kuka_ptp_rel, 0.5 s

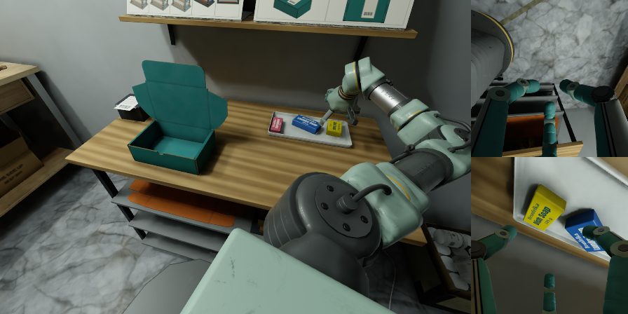R joints 104 126 -90 88 -145 87 106, 84 -858 94, 15 -55 -82, 98 20 4, 103, tips 0 -60 146, 52 30 146, -52 29 147. L joints 100 52 -82 123 -126 119 81, 437 233 151, 17 0 -98, 63 77 11, 34, tips 0 25 146, 21 -13 147, -21 -12 146. Torso joints 281. Base. Head -60 43. Camera 64 -73 502, 37 -63 -68, -86 -50 0

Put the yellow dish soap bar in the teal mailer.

R: PTP_REL {A1 -1.66, A2 -0.11, A3 0.01, A4 -0.38, A5 1.01, A6 -1.56, A7 1.78}
R: GRIP(103.6)
L: PTP_REL {A1 0.18, A2 -0.01, A3 0.04, A4 -0.05, A5 0.10, A6 0.14, A7 -0.09}
L: GRIP(33.3)
SET_torso({t1 -1.3})
